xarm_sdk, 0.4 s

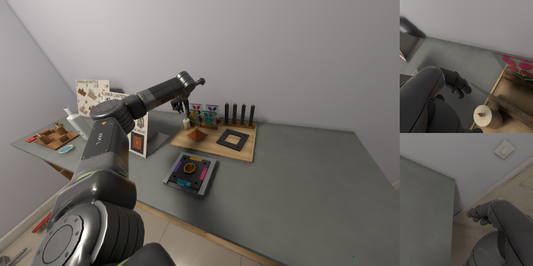R 417 -127 402, 0 0 -100, 100 0 0, 96, tips 15 -12 123, 21 106 124, 4 106 125, -13 107 122, -28 104 102. L 532 619 119, 0 0 -100, -15 -99 0, 57, tips 15 -11 124, 24 -82 126, 6 -82 126, -10 -40 66, -22 -39 59. Base. Head 44 31. Camera 145 65 491, 51 59 -62, 69 -72 -12
right.set_servo_cartesian([417.1, -127.5, 402.5, 179.9, 0.1, 90.0])
right.set_gripper_position(850)
right.move_thumb(15.0, -12.0, 123.1)
right.move_index(21.1, 105.6, 124.2)
right.move_middle(4.0, 106.3, 125.3)
right.move_ring(-12.5, 106.7, 121.6)
right.move_little(-28.1, 104.4, 102.2)
left.set_servo_cartesian([532.1, 618.8, 118.9, 180.0, -0.2, -8.5])
left.set_gripper_position(502)
left.move_thumb(14.8, -10.7, 124.4)
left.move_index(24.0, -82.3, 125.7)
left.move_middle(5.8, -82.5, 125.7)
left.move_ring(-9.9, -40.4, 65.8)
left.move_little(-21.5, -39.3, 59.1)
base.move(0.0, 0.0, 0.0)
head.move(44.1, 31.4)

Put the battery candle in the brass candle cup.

right.set_servo_cartesian([417.4, -127.6, 402.2, 180.0, 0.1, 90.0])
right.move_thumb(14.9, -12.0, 123.1)
left.set_servo_cartesian([531.7, 618.5, 108.3, 180.0, -0.1, -8.7])
left.set_gripper_position(509)
left.move_thumb(14.9, -10.4, 124.4)
left.move_index(24.0, -82.8, 125.7)
left.move_middle(5.8, -82.6, 125.7)
left.move_ring(-9.9, -40.5, 65.7)
left.move_little(-21.4, -39.4, 58.5)
